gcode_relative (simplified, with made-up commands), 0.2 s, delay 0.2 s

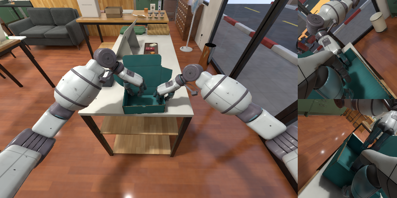R 714 -86 832, 18 6 -98, -3 100 6, 4, tips 22 45 152, 30 70 153, 6 71 153. L 707 75 900, 15 0 -99, 3 100 0, 18, tips 21 -39 153, 29 -78 155, 6 -77 155. Base. Head 0 47. Camera 218 -1 1373, 68 0 -73, 0 -100 0

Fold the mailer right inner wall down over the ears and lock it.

T1 G91 G1 X0.0 Y0.0 Z0.0 A0.0 B0.0 C0.0 S0.0
T1 M100 (thumb) -0.1 0.9 0.0
T1 M100 (index) -0.1 -0.9 -0.1
T1 M100 (middle) -0.2 -1.2 -1.4
T2 G91 G1 X0.0 Y0.0 Z0.0 A0.0 B0.0 C0.0 S18.5
M100 (base) 55.4 7.0 0.0
